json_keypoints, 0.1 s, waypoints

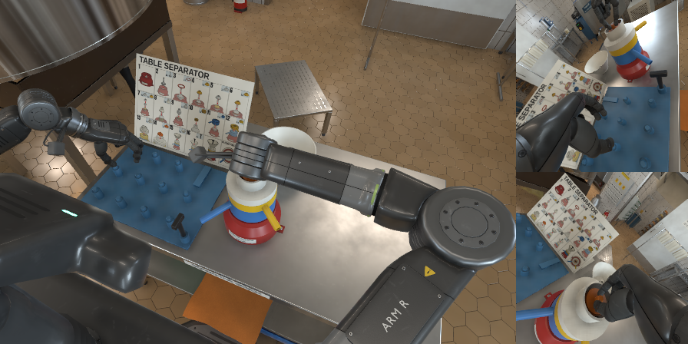R 468 -4 240, 7 1 -100, 93 35 7, 2, tips 15 36 124, 16 60 126, 7 44 68, -10 41 61, -22 40 55. L 398 332 194, 1 0 -100, -71 70 0, 42, tips 15 -18 125, 23 -75 126, 6 -75 125, -10 -40 66, -22 -39 59. Base. Camera 62 -188 810, 56 23 -79, 39 -92 1
{"right": {"points": [459.6, -5.3, 359.7, 458.2, -7.7, 239.2, 478.3, -0.2, 240.8], "thumb": [15.0, 35.6, 124.2], "index": [15.7, 60.1, 125.8], "middle": [6.7, 44.2, 68.3], "ring": [-10.0, 40.7, 60.8], "little": [-21.8, 40.2, 54.7]}, "left": {"points": [397.3, 332.4, 314.0, 375.9, 354.4, 193.9, 420.2, 310.5, 194.1], "thumb": [14.7, -17.9, 124.7], "index": [23.5, -75.2, 125.6], "middle": [6.1, -75.2, 125.2], "ring": [-10.1, -40.4, 65.7], "little": [-21.6, -39.4, 59.2]}, "base": [0.0, 0.0, 0.000]}

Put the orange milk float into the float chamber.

{"right": {"points": [461.0, -5.3, 348.0, 458.8, -7.4, 227.6, 478.0, -0.3, 228.9], "thumb": [15.2, 40.6, 122.7], "index": [16.4, 55.0, 124.5], "middle": [6.6, 44.1, 68.0], "ring": [-10.1, 39.9, 62.2], "little": [-21.5, 40.2, 54.5]}, "left": {"points": [397.2, 332.5, 314.0, 375.9, 354.7, 193.9, 420.1, 310.8, 194.1], "thumb": [14.8, -17.9, 123.9], "index": [23.5, -74.9, 125.5], "middle": [6.0, -75.2, 125.1], "ring": [-10.2, -41.3, 65.8], "little": [-20.8, -39.4, 58.7]}, "base": [0.2, 0.8, 0.000]}
